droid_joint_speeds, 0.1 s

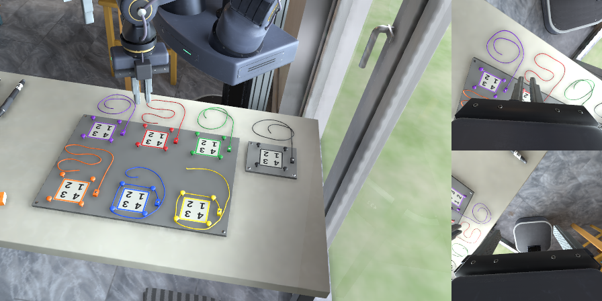R joints -37 43 -1 69 -16 80 40, 483 44 945, 0 0 -100, 0 -100 0, 110. L joints 27 26 28 99 -37 62 -92, 460 291 838, 0 1 -100, -94 33 0, 12. Torso joints 395. Camera 796 929 1407, -49 -51 -71, -78 62 10

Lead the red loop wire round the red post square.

[0.00, 0.00, 0.00, 0.00, 0.00, 0.00, 0.00, 0.00, 0.01, 0.04, 0.01, 0.02, -0.05, -0.04, -0.10, 0.89, 0.000]
